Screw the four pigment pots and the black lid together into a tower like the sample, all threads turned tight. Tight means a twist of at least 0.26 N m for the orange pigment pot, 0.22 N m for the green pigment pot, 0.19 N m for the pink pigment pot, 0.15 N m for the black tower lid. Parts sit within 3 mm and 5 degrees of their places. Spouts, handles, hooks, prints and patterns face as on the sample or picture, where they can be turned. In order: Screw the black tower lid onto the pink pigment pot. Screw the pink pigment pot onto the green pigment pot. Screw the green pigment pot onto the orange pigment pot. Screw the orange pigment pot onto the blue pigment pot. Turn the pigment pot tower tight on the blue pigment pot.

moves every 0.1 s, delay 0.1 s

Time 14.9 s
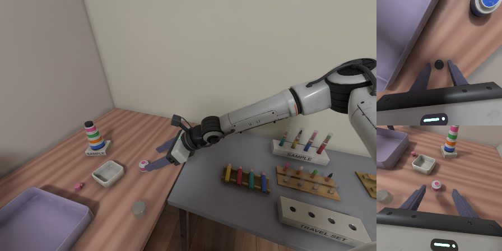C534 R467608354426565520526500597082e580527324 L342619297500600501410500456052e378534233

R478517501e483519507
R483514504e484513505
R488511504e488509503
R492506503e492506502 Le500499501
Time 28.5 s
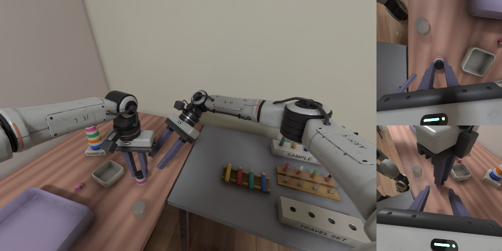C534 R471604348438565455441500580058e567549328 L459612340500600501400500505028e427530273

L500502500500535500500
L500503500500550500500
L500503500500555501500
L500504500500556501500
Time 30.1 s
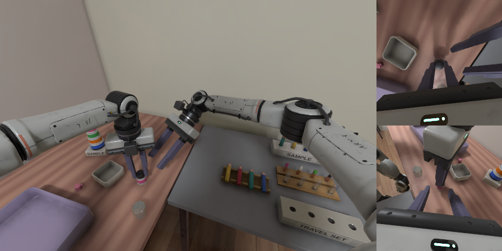C534 R471604348438565455441499580058e567549328 L459612341500600499599500515027e426537274

L500507500500522500500
hold
hold
R502499501500502499500 L500496500
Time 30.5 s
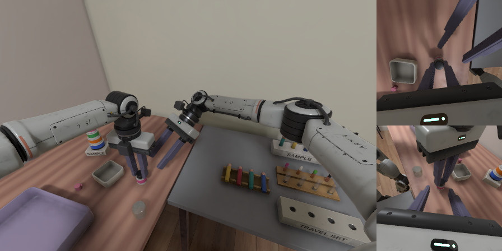C534 R471604348438565455441499580058e567549328 L459612341500600500597500475027e426537274

R504497500500503499500 L500483499500497500500
R506494500500505498500 L497465497500484500500
R507492500501506498500 L492457493500468500500e491471494
R508491501501507498500 L478466484500455500500
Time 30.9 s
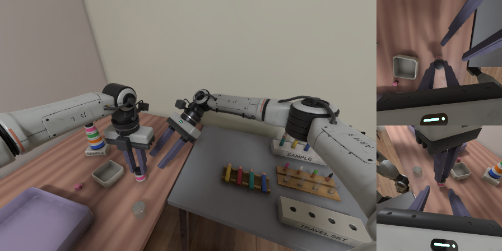C535 R472603348438566458444501583058e570548327 L458605340500600500599500485027e425533273

R509491500500507498500 L466480474499447500500
R508491499500506498500 L460490469499444499500
R508491499501506499500 L459495469500444499500
R509492500501507499500 L459498468500444500500
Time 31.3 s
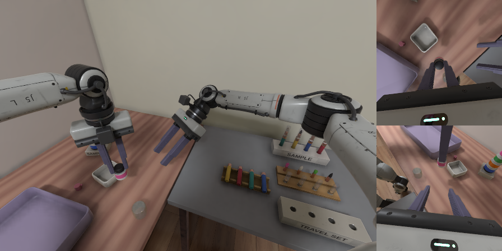C534 R476598348436568465453501588058e578544326 L446594330500600500583500556027e410523264

R509492500500507499500 L459498468499444500500e465489467
R508491500500506499500 L458499468499443499500e469488466
R508491500500506499500 L458500469499443499500
R508491500501507499500 L459501468499444500500
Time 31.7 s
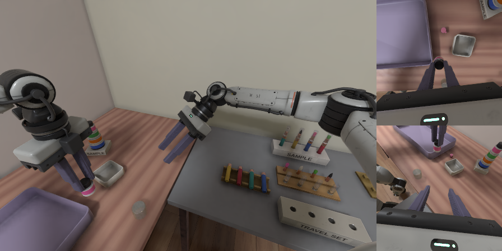C534 R479595348433569472462501593058e586541323 L428593316501600501513499599027e393519249

R509492500501507500500 L459500468499444500500
R509492500500507500500 L459500469500444500500
R508492499500507499500 L459500469500444500500e482496461
R508491500500506499500 L458500469499444501500e485497462
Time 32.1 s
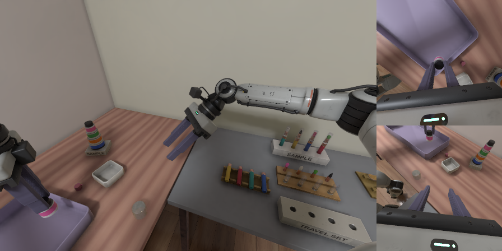C534 R483591348431570480472500596058e592539320 L410593303501600501435500576027e382517232

R509490500500506500500 L458500468499444500500e487500462
R509491500500507500500 L459500468499444500500e489501462
R508491499500507501500 L459500468500444500500
R508491500500507501500 L458500469500444501500
